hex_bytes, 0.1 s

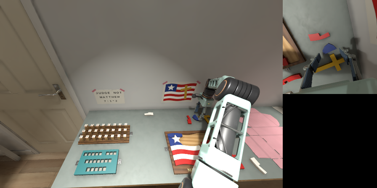R 463 638 577, 1 100 0, 5 0 100, 78. Base. Camera 1491, 0 60 80, 100 0 0

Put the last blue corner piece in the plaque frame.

80E7FF84F8008008006FD800800800
